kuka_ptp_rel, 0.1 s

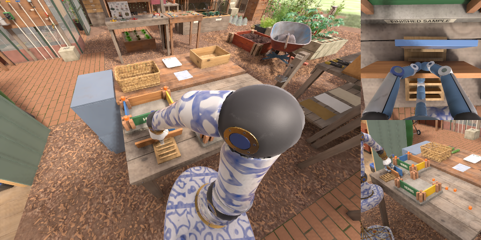R joints -25 5 17 131 -26 26 166, 385 236 74, 36 10 -93, -19 -97 -18, 7, tips 0 -6 146, 6 4 145, -18 11 147. Torso joints 482. Base. Camera 17 146 642, 64 -5 -77, -7 -100 0

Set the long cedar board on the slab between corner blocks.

PTP_REL {A1 0.08, A2 -0.17, A3 0.07, A4 -0.17, A5 0.37, A6 0.28, A7 -0.39}
GRIP(0.0)
